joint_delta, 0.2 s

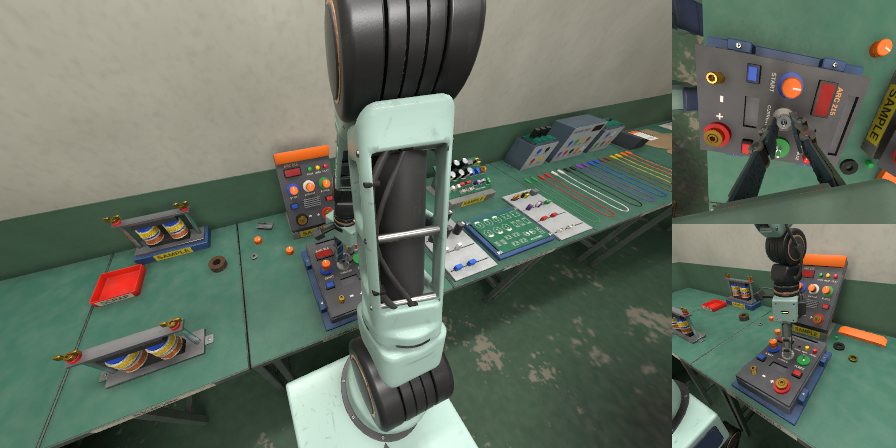R joints 1 18 -13 132 8 31 46, 371 -72 89, 0 1 -100, 91 40 0, 23. Torso joints 324. Base. Camera -5 105 681, 64 -26 -72, -37 -93 0

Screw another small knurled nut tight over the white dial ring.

R438508432498532505745492 B500500500
